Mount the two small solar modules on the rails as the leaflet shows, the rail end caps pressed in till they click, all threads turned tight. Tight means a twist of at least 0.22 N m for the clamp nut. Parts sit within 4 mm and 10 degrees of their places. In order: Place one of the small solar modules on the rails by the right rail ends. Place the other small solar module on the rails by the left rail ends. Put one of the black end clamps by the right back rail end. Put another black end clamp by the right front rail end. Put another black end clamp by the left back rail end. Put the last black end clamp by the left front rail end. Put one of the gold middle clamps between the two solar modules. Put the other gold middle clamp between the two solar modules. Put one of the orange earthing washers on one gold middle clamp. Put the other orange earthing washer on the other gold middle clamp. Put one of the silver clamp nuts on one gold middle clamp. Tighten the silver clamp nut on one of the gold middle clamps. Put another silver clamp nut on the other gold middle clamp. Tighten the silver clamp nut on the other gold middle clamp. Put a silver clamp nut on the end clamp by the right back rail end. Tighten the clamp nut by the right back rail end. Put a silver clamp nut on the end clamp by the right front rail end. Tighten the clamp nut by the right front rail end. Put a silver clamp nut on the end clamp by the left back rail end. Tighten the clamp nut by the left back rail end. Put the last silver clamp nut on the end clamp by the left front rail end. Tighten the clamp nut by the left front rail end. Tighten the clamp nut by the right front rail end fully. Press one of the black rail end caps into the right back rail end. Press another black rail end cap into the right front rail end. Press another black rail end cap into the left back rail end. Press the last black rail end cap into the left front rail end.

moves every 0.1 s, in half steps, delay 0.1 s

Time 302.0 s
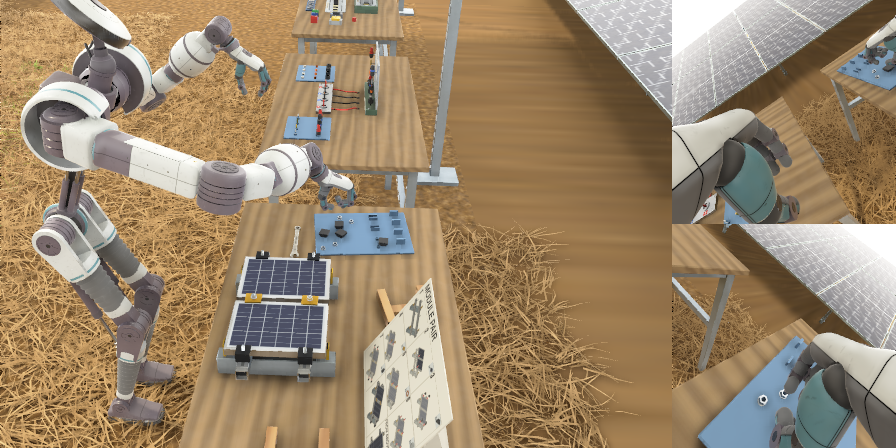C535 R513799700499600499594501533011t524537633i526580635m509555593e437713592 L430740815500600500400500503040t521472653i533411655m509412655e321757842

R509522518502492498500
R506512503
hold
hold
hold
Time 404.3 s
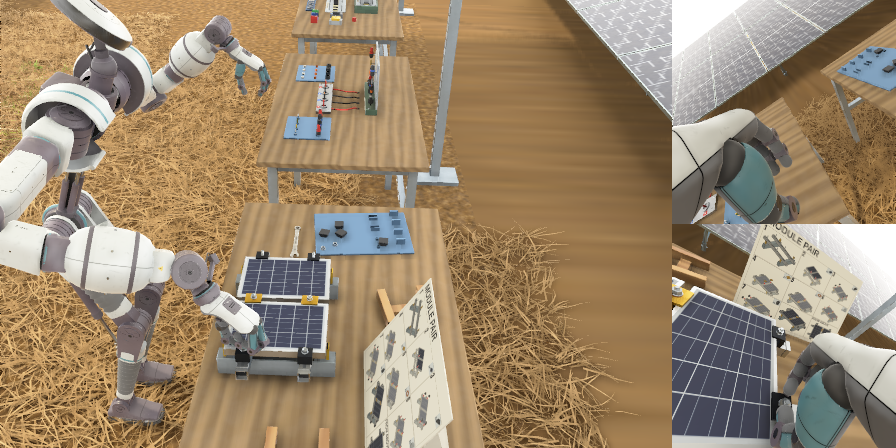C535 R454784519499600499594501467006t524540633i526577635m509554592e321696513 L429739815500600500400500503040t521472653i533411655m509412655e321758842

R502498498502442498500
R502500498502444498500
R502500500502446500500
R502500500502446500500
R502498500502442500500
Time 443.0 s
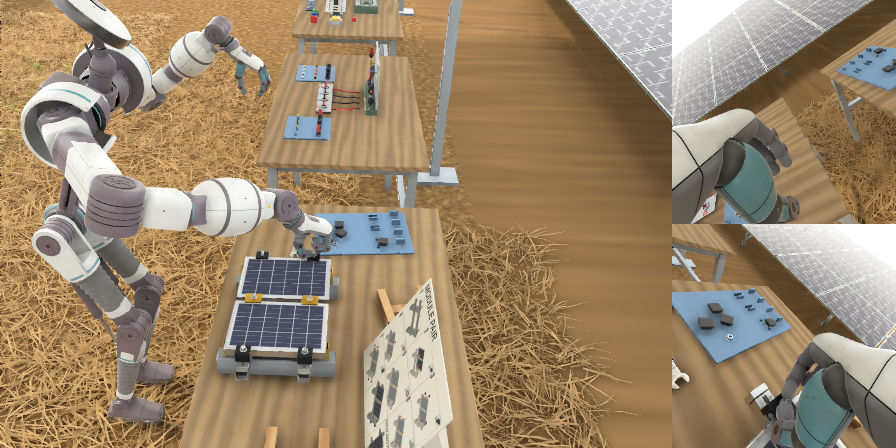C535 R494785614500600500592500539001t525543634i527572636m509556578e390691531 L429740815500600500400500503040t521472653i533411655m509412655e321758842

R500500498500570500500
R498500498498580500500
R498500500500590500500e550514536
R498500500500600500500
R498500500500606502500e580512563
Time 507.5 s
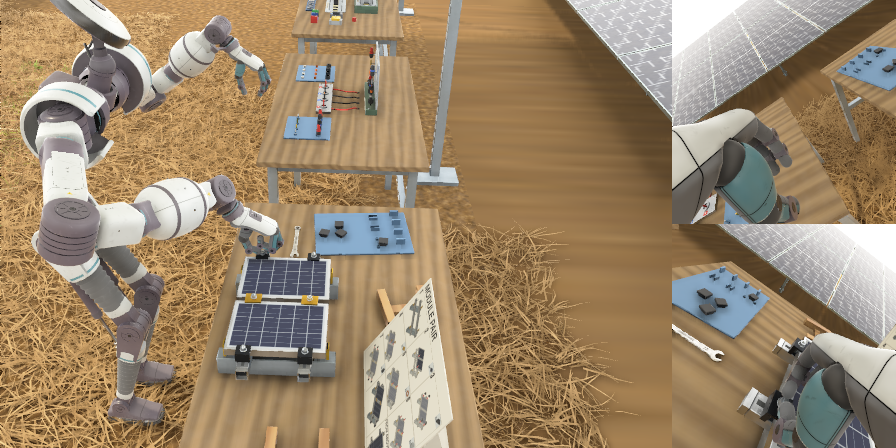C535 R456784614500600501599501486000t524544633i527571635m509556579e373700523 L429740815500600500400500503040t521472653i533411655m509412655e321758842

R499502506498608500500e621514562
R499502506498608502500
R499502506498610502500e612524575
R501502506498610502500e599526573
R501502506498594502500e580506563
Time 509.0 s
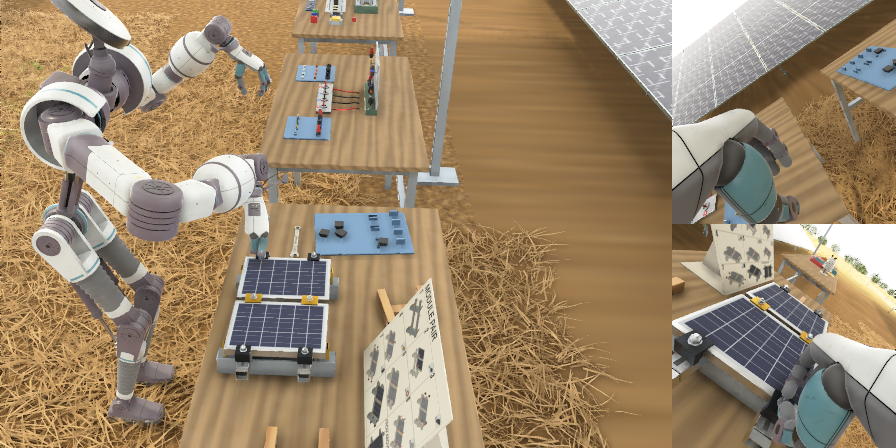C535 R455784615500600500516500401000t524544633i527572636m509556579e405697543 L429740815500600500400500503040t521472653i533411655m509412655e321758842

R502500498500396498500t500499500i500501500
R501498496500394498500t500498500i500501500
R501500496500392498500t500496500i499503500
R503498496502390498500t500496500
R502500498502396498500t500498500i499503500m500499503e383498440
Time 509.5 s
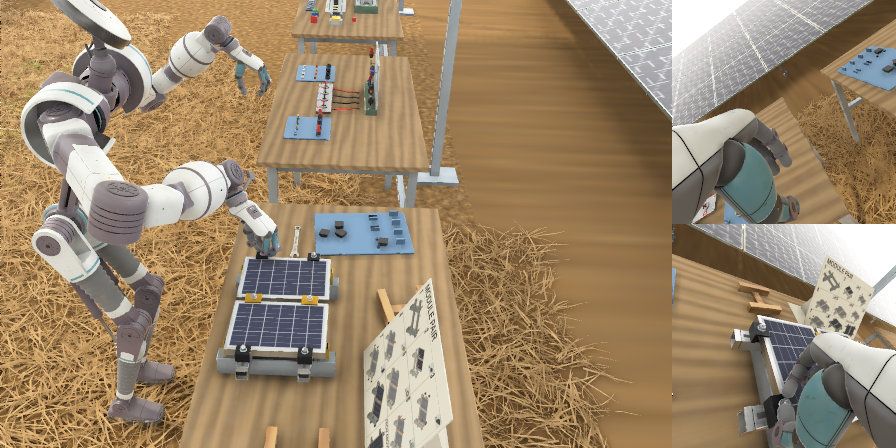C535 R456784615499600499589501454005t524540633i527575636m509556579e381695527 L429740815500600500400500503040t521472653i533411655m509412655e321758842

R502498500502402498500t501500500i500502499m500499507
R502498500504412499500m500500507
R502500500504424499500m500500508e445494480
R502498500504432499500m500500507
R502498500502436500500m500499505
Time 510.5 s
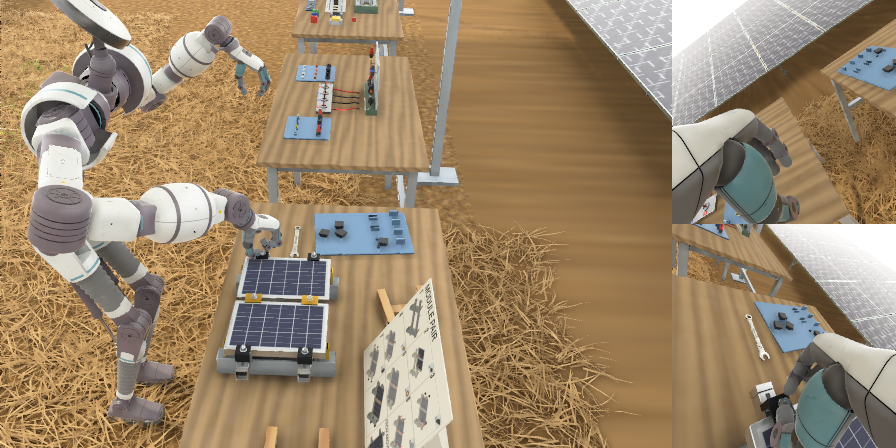C535 R457784615500600499567501575006t524539633i526577635m509554593e366690520 L429740815500600500400500503040t521472653i533411655m509412655e321758842

R500502500502444502500e519532506
R502500500502442502500
R502498502500438502500
R501498504500428500500
R499500504500418500500
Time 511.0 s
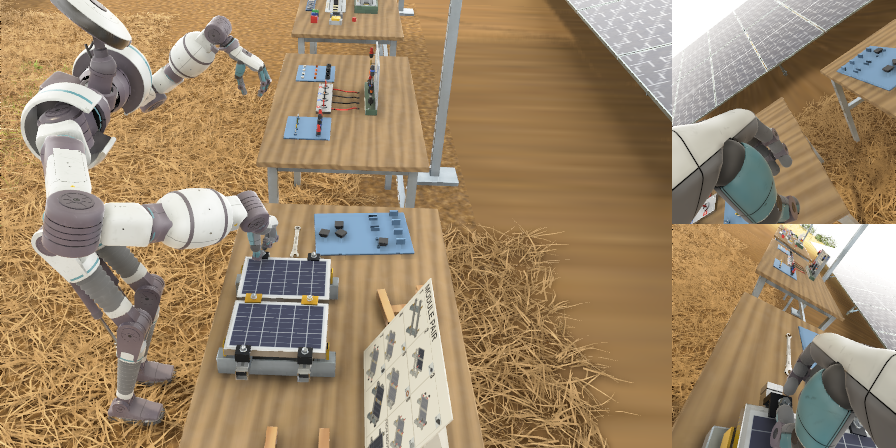C535 R457784615500600500526500597006t524539633i526577635m509554593e371695522 L429740815500600500400500503040t521472653i533411655m509412655e321758842

R500502502500406502500
R500500502498396502500e594506552
R499500504498390502500
R499500504496388501500e596496564
R498504502495388503500
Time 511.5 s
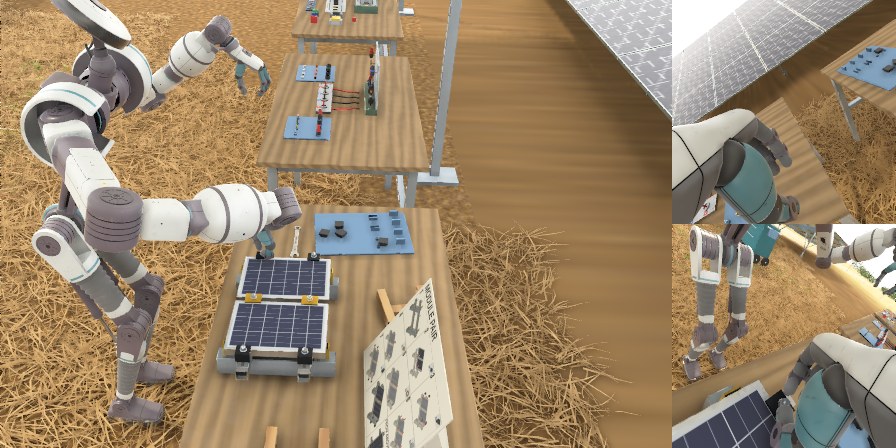C535 R457784616502600501444500583006t524539633i526577635m509554593e390698532 L430739815500600500400500503040t521472653i533411655m509412655e321757842

R498502500496390501500e584490566
R498504500496410501500t499504500i500496500
R498500500494438501500t500505500
R498500498494478501500i501496500
R500500498496514499500t500498500i500496500e496496497
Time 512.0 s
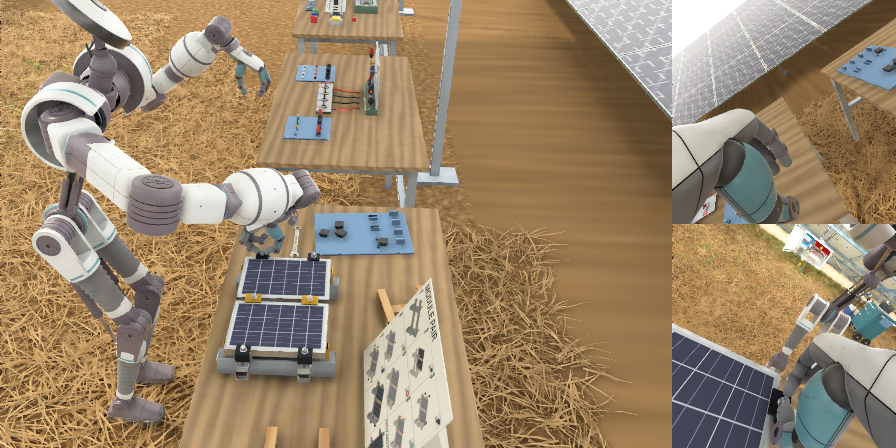C535 R456784617500600501401500511002t524542633i527574635m509554593e408697545 L430740815500600500400500503040t521472653i533411655m509412655e321758842

R501502496498554500500i501496500
R500500498500586500500t500502499i500498499m500500499e449504456
R503502496500604500500m500500497
R505500497500610500500t501505499i500499499e418502438
R503502496502610500500i500498499m500500497
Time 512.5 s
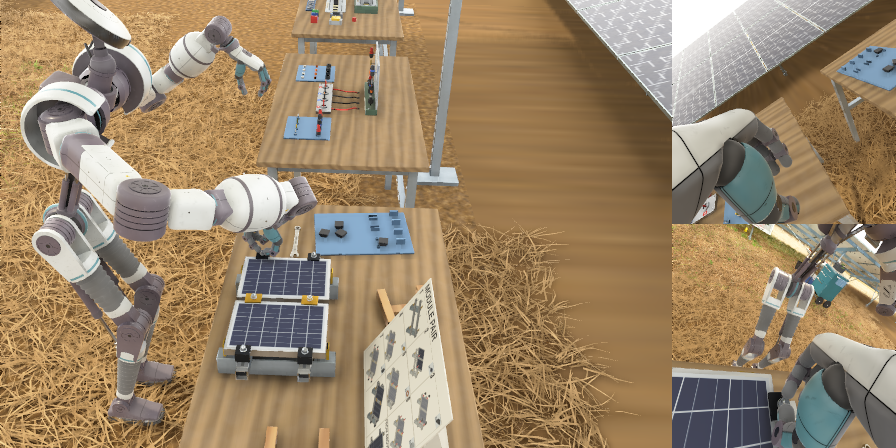C535 R457784616500600499426501568000t523542633i527571634m509554591e395698535 L429740815500600500400500503040t521472653i533411655m509412655e321758842

R501500496502610498500i500497499m500500497e400496437
R499502496502606498500t501504499m500500497
R499500496503598496500
R499502496503588496500i501496498m500500498e421490463
R498502498502576498500t502505498i501495498
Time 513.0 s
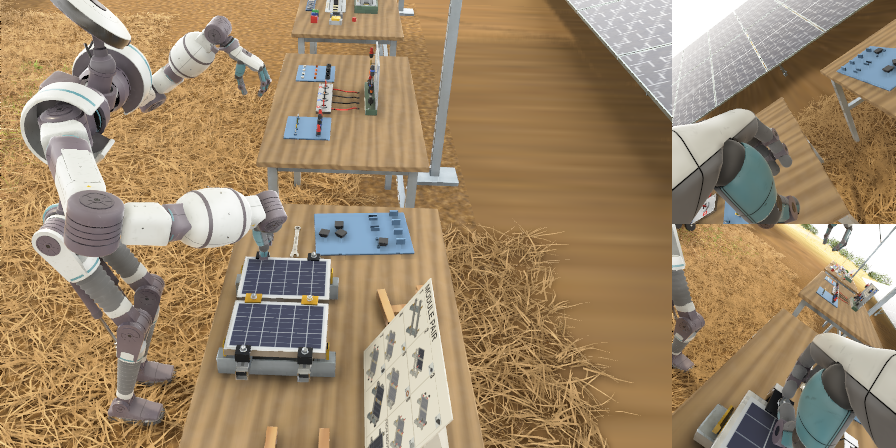C535 R457784616499600499502501600000t523543633i527571635m509554587e377697524 L429740815500600500400500503040t521472653i533411655m509412655e321758842

R498502498502566498500
R498502500500562498500t501506498i501494497m500500498
R496502499500560498500
R496502499500558498500t501507498i501493497
R498502500500558498500
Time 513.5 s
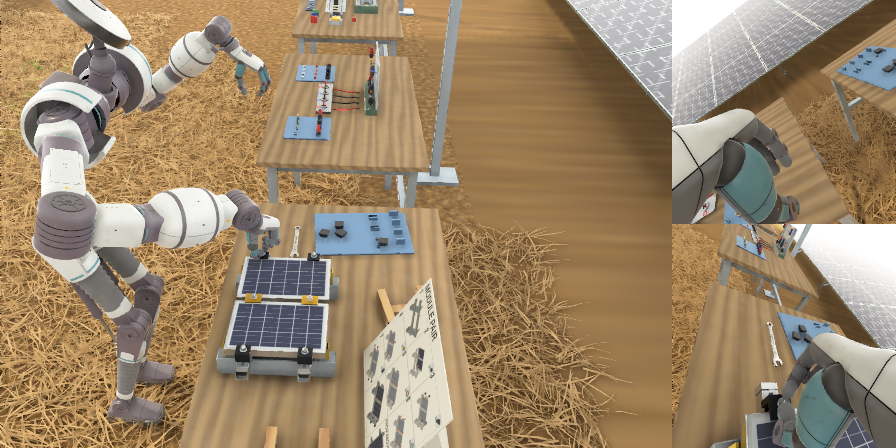C535 R457784615499600500563501578000t523543633i527572635m509554584e364695519 L429740815500600500400500503040t521472653i533411655m509412655e321758842

R498502500500558498500t502508497i502492496m500501498
R498504500500560498500
R498504500500564498500t502509496i502491495
R498502502500566498500
R498502502498570498500t502510496i501490495m500500498e534508512
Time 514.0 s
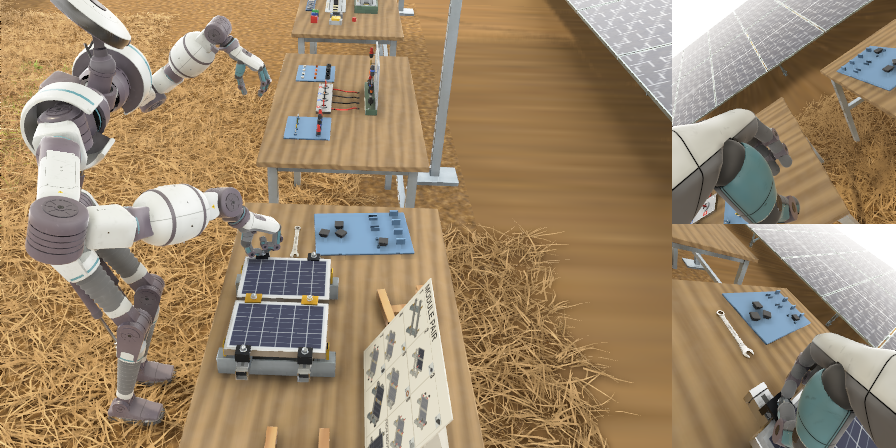C535 R457784615499600501594501534000t524543633i528571635m509555582e363698519 L429740815500600500400500503040t521472653i533411655m509412655e321758842

R498502502498580500500
R498502502500590500500t502511495i502489494m500500498
R497502504500600500500e598514544
R499502504498606500500
R499502506498610500500e622516569
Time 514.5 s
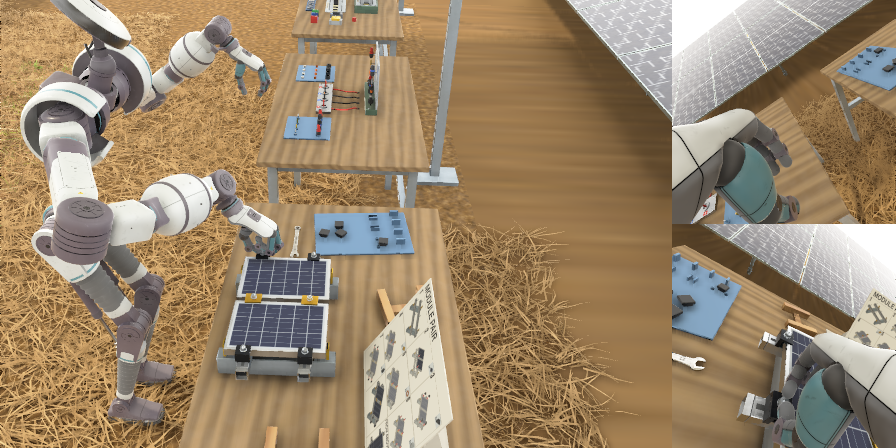C535 R456784614499600502591501458000t524544633i528572635m509555580e382701527 L429740815500600500400500503040t521472653i533411655m509412655e321758842

R499502506498610500500i502488494m500501499
R501502506496610501500e605528574
R501502506496604501500e591516569
R503502505498578502500e566492553
R503502505498550502500e543480534
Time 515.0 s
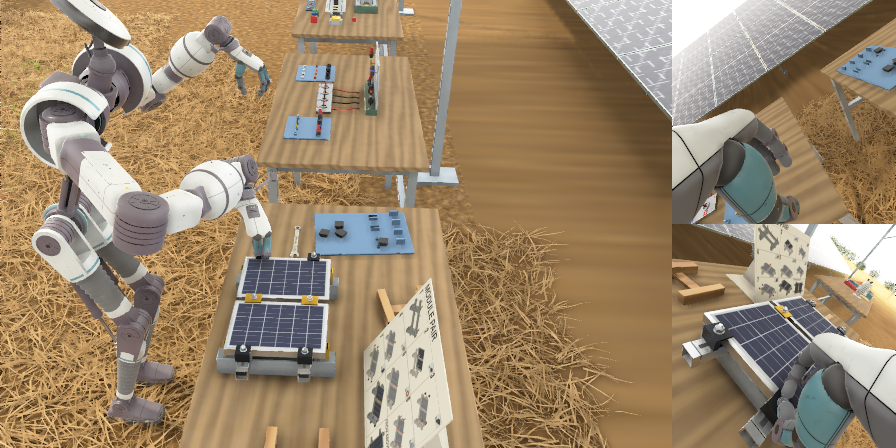C535 R455784615500600501526501403000t524544633i528571635m509556579e401706540 L429740815500600500400500503040t521472653i533411655m509412655e321758842

R504502503498524502500
hold
hold
R504500501500492500500t501508497i501491495e502478500
R504498501500476498500t500502499i500497499e497458495
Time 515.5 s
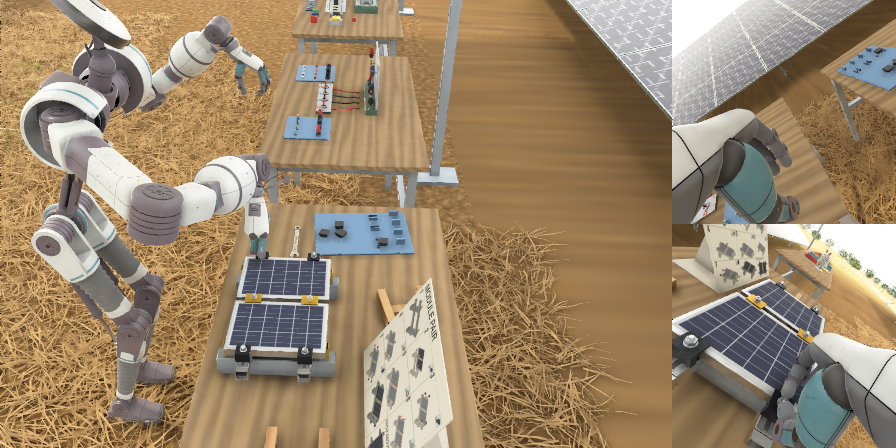C535 R455784615500600500503500400000t524544633i528572636m509556579e407703544 L429740815500600500400500503040t521472653i533411655m509412655e321758842

R504498499500442498500t500499500i500501500
R504498499498410500500e449468456
R502500498498394500500t500498500i500501500
R502500498500392498500t500498500i500501500
R503500496502392498500t500496500i500503500
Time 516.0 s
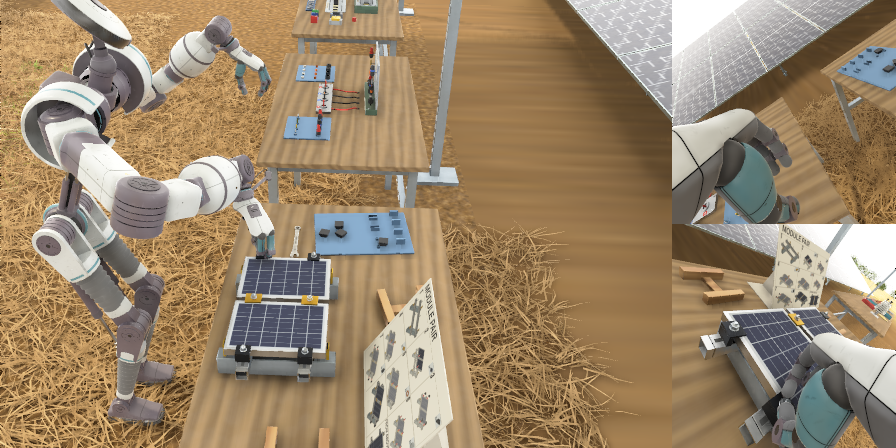C535 R456784615499600499565500424002t524542633i527573636m509556579e393695534 L429740815500600500400500503040t521472653i533411655m509412655e321758842

R503498496502392498500i500504500
R502498498503396496500t500498500i500504500m500499502e383496440
R502498500503402496500t500500501i499502499m500499506
R504496501502412498500i499500500m500498509
R504498499502424498500m500499509e445494480
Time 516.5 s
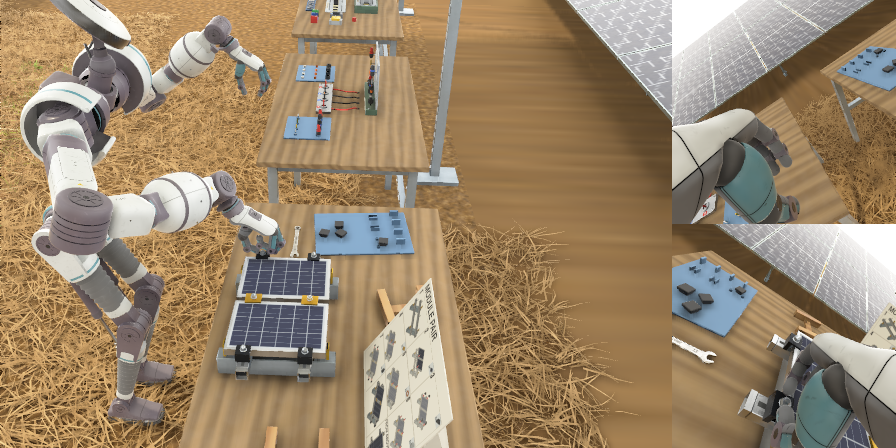C535 R456784615499600499600501505007t524539633i527577635m509555583e368694521 L429740815500600500400500503040t521472653i533411655m509412655e321758842

R504500501504432499500m500500507
R502500500504436501500
R502500500502440500500
R504498501502444500500m499500501e504478501
R502500502502446500500
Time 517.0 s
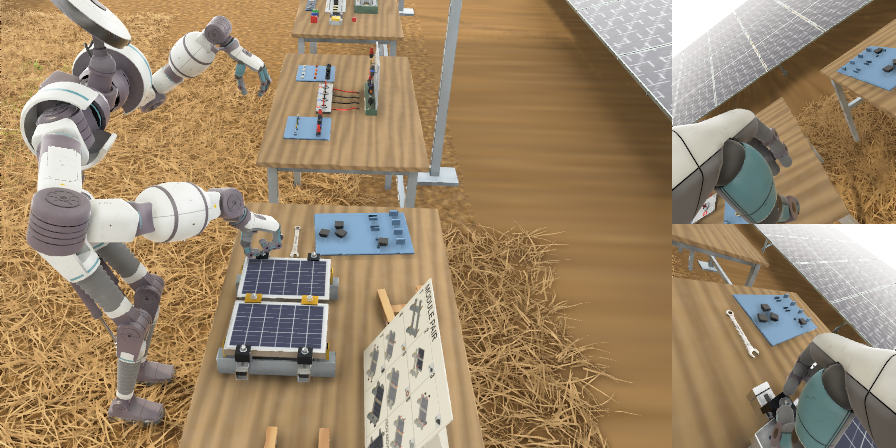C535 R457784615500600499580501560006t524540634i526577636m509555592e364691519 L429740815500600500400500503040t521472653i533411655m509412655e321758842

R504498501502446500500m500500501e513498504
R502498500500444502500e517516505
R500500500500444502500e519530506
R500500502502442502500
R500500502502438500500
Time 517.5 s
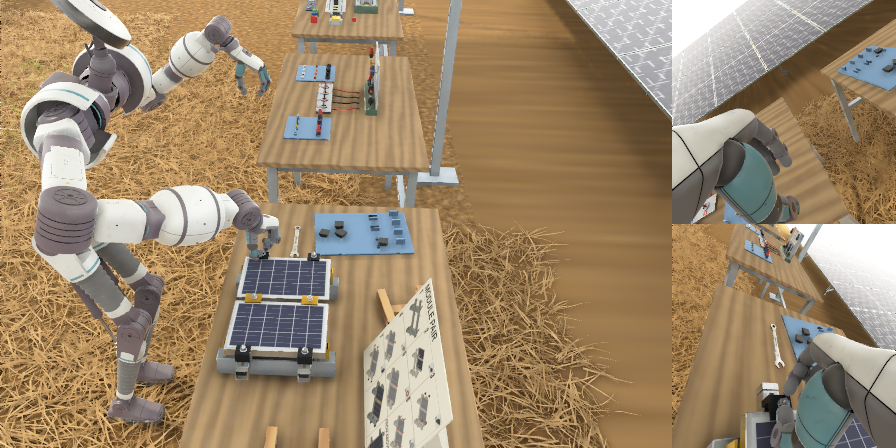C535 R457784615500600499542501591006t524540634i526577636m509554593e369694521 L429740815500600500400500503040t521472653i533411655m509412655e321758842

R501498504500426500500
R499502504500418502500
R501502504498406502500
R500502502498396502500e594506552
R500500502498390502500
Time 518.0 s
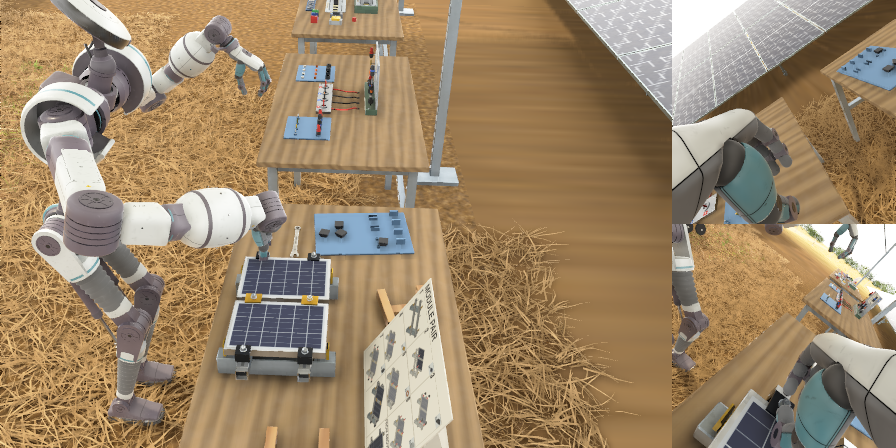C535 R457784616501600500470500595006t524540634i526577636m509554593e386698529 L429740815500600500400500503040t521472653i533411655m509412655e321758842

R500500502498390502500e596496564
R497502504496390501500
R498502502494390501500t500501500i500499500e584490566
R498504500494408501500t500504500i500495500
R500500498496438501500t500505500
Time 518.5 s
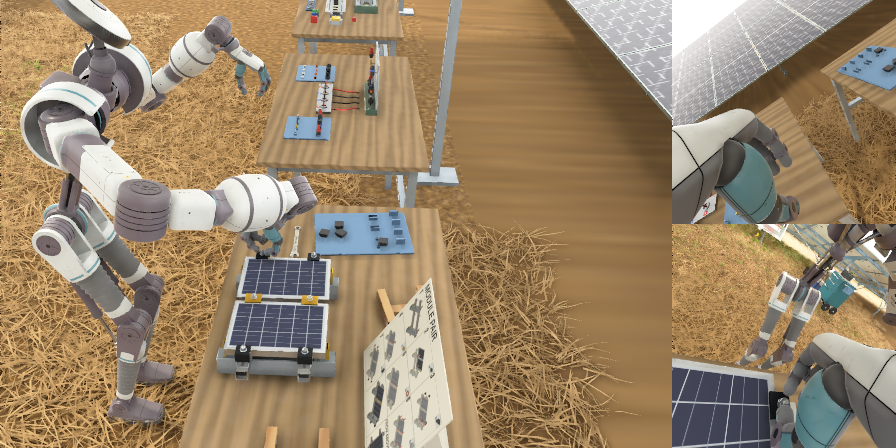C535 R456785616501600502407500537006t524540634i526577636m509555593e403697541 L430740815500600500400500503040t521472653i533411655m509412655e321758842

R500500498496478501500t500499500i501494500
R498500498496514501500t500500499i500499499e500496500
R500502498498554500500t500505497i501495497m500500498
R502500498498586500500t501511495i502492495m500499496e449504456
R503502496500604500500t502512494i502489494
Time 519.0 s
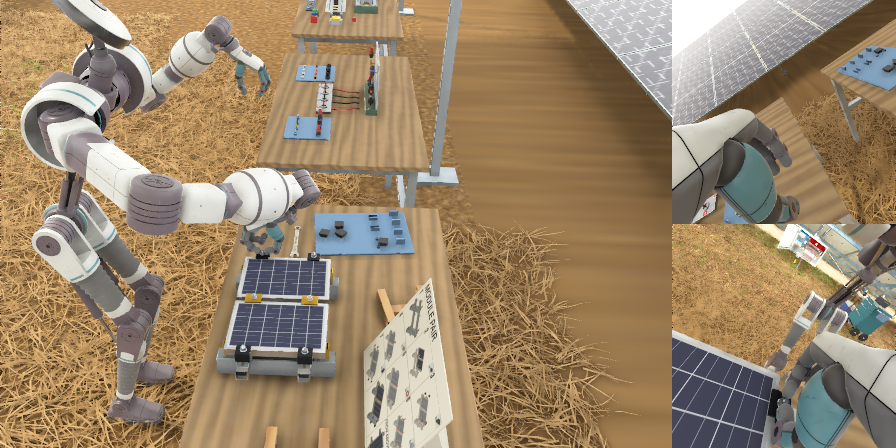C535 R456785617500600500407500536000t524542633i527571635m509555592e403697541 L430740815500600500400500503040t521472653i533411655m509412655e321758842

R503502496502608498500t502511495i501491495m500500496e418502438
R501502496502610498500i502489495m500500496
R501502496502610498500t502512495m500500496e403498440
R499502496502606498500m500500496
R499502496502598498500m500500496e409494453
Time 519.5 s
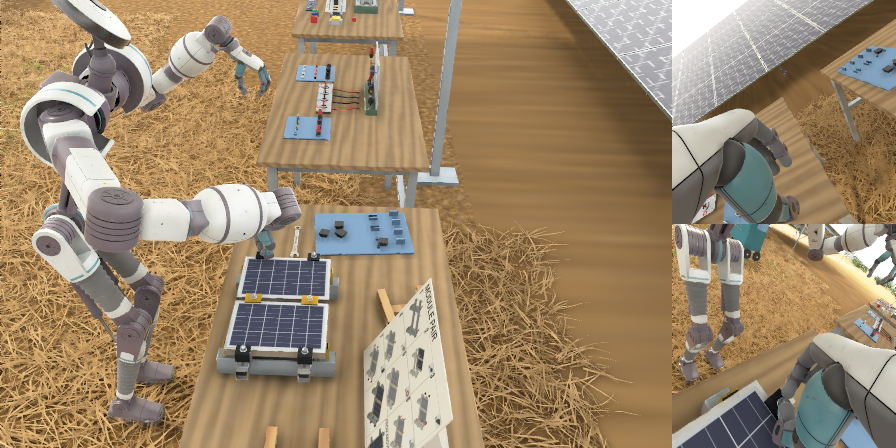C535 R457784616500600499467501595000t524543632i527571635m509554586e386697529 L429740815500600500400500503040t521472653i533411655m509412655e321758842

R496504497502588498500
R496504497502576498500m500500496
R496504497502566498500e453490481
R496504499500560498500
R496504499500560498500m500502499
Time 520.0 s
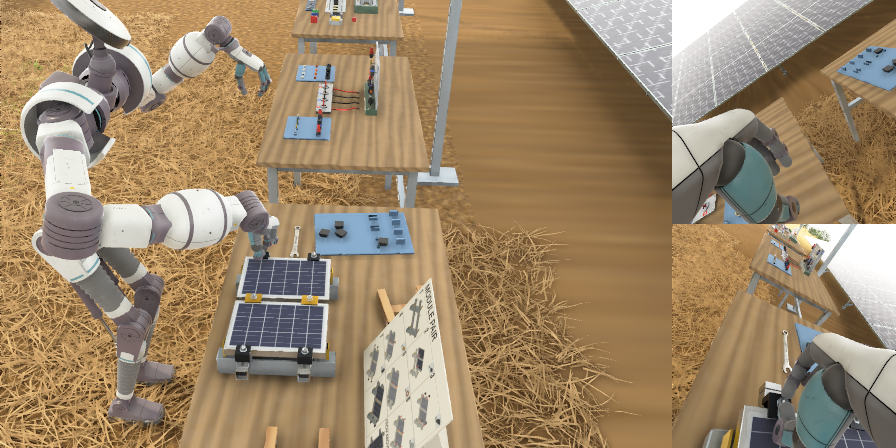C535 R458784615499600500546501589000t524544633i528571635m509554580e367695520 L429740815500600500400500503040t521472653i533411655m509412655e321758842

R496504499500558498500
R496504499500558500500
R496504501500558500500
R496504501500560498500
R496504501500562498500
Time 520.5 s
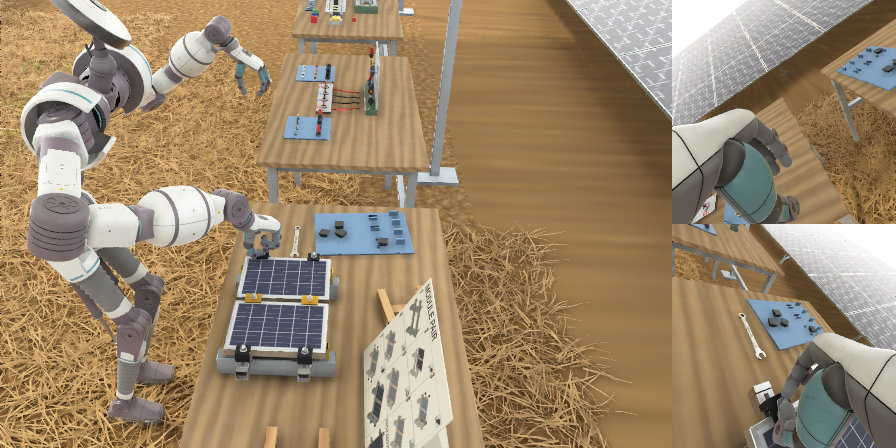C535 R457784615499600500581501558000t523544633i528571635m509556579e363696519 L429740815500600500400500503040t521472653i533411655m509412655e321758842

R496504501500564498500
R498504502500570498500
R498504502498582500500
R497504504498590500500e578512530
R497504504498598500500
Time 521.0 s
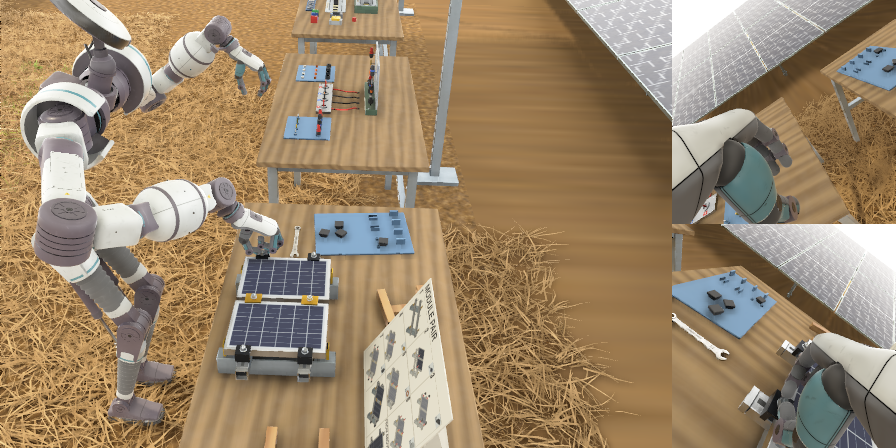C535 R457784614499600501600501500000t524544633i528571635m509556579e367700520 L429740815500600500400500503040t521472653i533411655m509412655e321758842

R497504504500606500500e615512559
R499504506498610500500
R499504506498610502500t504511495i502489494e617522574
R501504506498610502500
R501504506498602502500e587516569
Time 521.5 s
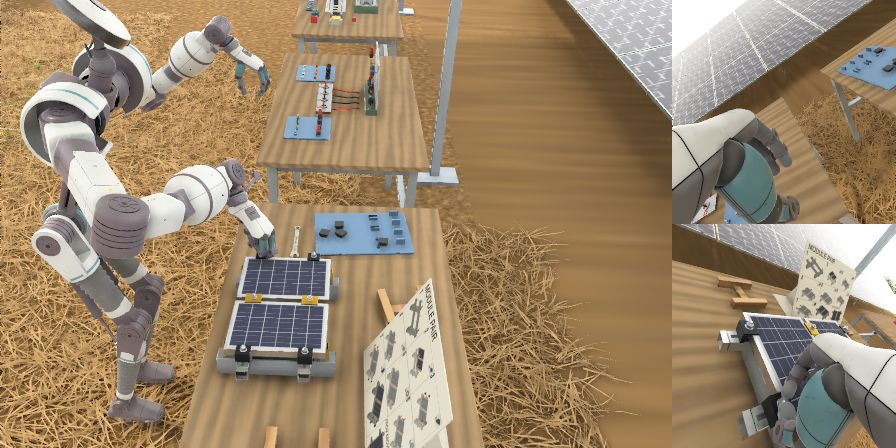C535 R455785614500600502551502414000t524544633i528571635m509556579e397705537 L429740815500600500400500503040t521472653i533411655m509412655e321758842

R503504507496578501500e567494555
R503502505496550501500e546478539
R504502503498524502500
hold
hold
